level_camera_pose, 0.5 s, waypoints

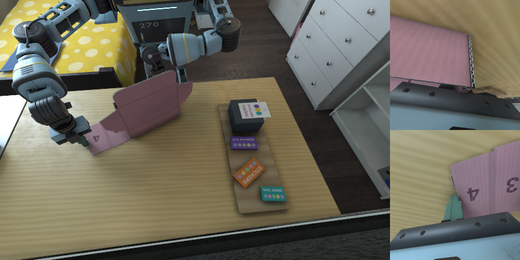R -422 640 322, 0 100 -2, 86 0 51, 0. L -95 629 531, 31 86 -41, 84 -5 54, 14. Base. Camera 653, 2 86 52, 100 -2 0
R395660330500600498586500551000 L476657383531586459584495554014 B500500500

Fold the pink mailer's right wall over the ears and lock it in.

R397654331519598510583479551000 L477660382534585459583493555014
